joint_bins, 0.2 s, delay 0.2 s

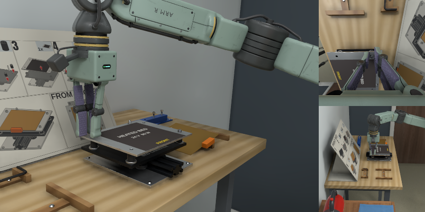R joints -43 106 -88 55 -78 101 -29, 436 614 85, 0 0 -100, 79 61 0, 13. Torso joints 585. Base. Camera -159 628 259, 95 -24 -21, -23 -97 5

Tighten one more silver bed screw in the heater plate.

130 126 132 132 125 129 38 27 128 128 128 128
